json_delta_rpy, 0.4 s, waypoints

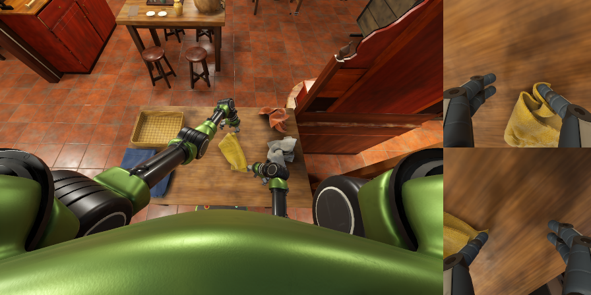R 297 -207 821, -4 -5 -100, -65 -76 6, 99, tips 0 -58 145, 12 58 147, -12 58 147. L 612 -47 827, 8 18 -98, -38 -91 -20, 69, tips 0 43 145, 12 -43 147, -12 -43 146. Base. Head 0 66. Camera 93 -1 1693, 41 0 -91, 0 -100 0

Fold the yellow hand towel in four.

{"right": {"position": {"x": -10.5, "y": 1.8, "z": -1.5}, "rotation": {"roll": -0.2, "pitch": 0.4, "yaw": 0.3}, "grip": 0.78, "thumb": {"thumb_x": 0.0, "thumb_y": 1.0, "thumb_z": 0.0}, "index": {"index_x": 0.0, "index_y": 0.5, "index_z": 0.2}, "middle": {"middle_x": 0.0, "middle_y": 0.5, "middle_z": -0.2}}, "left": {"position": {"x": -10.6, "y": -6.1, "z": -1.8}, "rotation": {"roll": 0.4, "pitch": 0.1, "yaw": -6.1}, "grip": 0.43, "thumb": {"thumb_x": 0.0, "thumb_y": -8.1, "thumb_z": -0.1}, "index": {"index_x": 0.0, "index_y": 7.7, "index_z": 0.0}, "middle": {"middle_x": 0.0, "middle_y": 7.7, "middle_z": 0.0}}, "head": {"pan": 0.1, "tilt": 0.0}}
